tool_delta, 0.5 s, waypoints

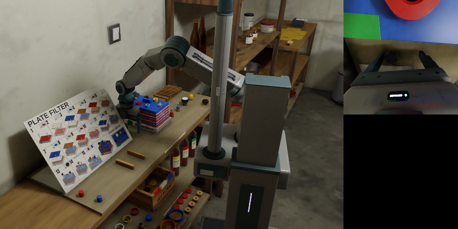R -210 797 1317, 0 100 1, 93 0 -36, 102. Base. Camera 833, 0 48 88, 100 0 0

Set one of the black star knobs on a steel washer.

R500500500500500500461 B500500499
